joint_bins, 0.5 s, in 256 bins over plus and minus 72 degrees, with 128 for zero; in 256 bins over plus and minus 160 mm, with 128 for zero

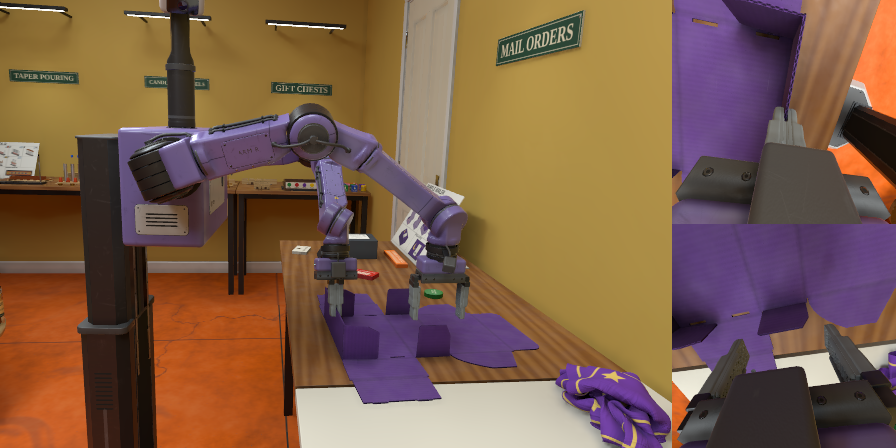R joints 112 2 15 60 -1 -64 -64, 629 -181 910, 0 0 -100, 99 11 0, 94. L joints 98 7 62 96 -69 -55 18, 414 -92 876, 3 -25 -97, -99 -12 0, 3. Torso joints 787. Base. Camera 341 -1230 1306, 6 98 -19, 100 -5 4

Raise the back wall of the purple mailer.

116 126 127 124 124 138 125 255 128 128 128 128 128 128 128 1 128 128 128 128
